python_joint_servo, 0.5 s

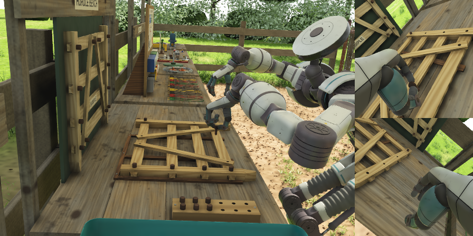R joints 144 100 -90 135 84 -72 27, 528 -424 159, -1 -1 -100, 98 17 -1, 52, tips 21 22 153, 30 94 155, 5 94 155. L joints 116 55 -71 134 65 -74 46, 611 87 105, 2 -1 -100, -84 55 -2, 3, tips 24 -40 133, 27 -73 135, 9 -55 81. Torso joints 272. Base. Camera 834 1540 588, -3 -96 -29, -100 2 5
right.servo_j([2.512, 1.741, -1.564, 2.357, 1.468, -1.254, 0.473])
right.gripper.move(0.052)
right.move_thumb(0.021, 0.022, 0.153)
right.move_index(0.030, 0.094, 0.155)
right.move_middle(0.005, 0.094, 0.155)
left.servo_j([2.026, 0.967, -1.245, 2.345, 1.142, -1.294, 0.802])
left.gripper.move(0.003)
left.move_thumb(0.024, -0.040, 0.133)
left.move_index(0.027, -0.073, 0.135)
left.move_middle(0.009, -0.055, 0.081)
torso.move(0.272)
base.move(0.000, 0.000, 0.000)

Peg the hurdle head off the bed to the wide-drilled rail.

right.servo_j([2.510, 1.743, -1.566, 2.357, 1.467, -1.250, 0.472])
right.move_middle(0.005, 0.094, 0.154)
left.servo_j([2.057, 0.654, -1.297, 2.294, 1.024, -1.437, 1.018])
left.gripper.move(0.000)
left.move_thumb(0.024, -0.044, 0.133)
left.move_index(0.027, -0.071, 0.134)
left.move_middle(0.009, -0.054, 0.082)
torso.move(0.273)
